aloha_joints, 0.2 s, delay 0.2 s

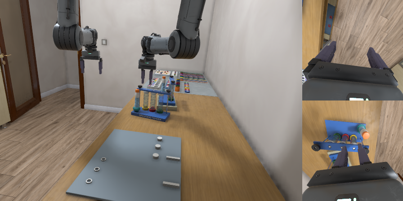R joints 4 -4 -42 88 -2 -93 27, 356 42 200, 1 0 -100, -29 96 0, 32. L joints -14 -6 25 112 3 -97 -4, 310 386 222, 0 0 -100, -42 91 0, 94. Torso joints 709. Base. Camera -598 -358 428, 89 34 -31, 38 -92 6
[-0.244, -0.107, 0.439, 1.961, 0.056, -1.695, -0.070, 1.00, 0.072, -0.062, -0.737, 1.538, -0.028, -1.621, 0.476, 0.34, 0.709, 0.000, 0.000, 0.000]

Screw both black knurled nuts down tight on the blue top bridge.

[-0.249, -0.103, 0.418, 1.944, 0.065, -1.676, -0.041, 0.57, 0.066, -0.056, -0.721, 1.547, -0.044, -1.623, 0.450, 0.38, 0.709, 0.000, 0.000, -0.001]
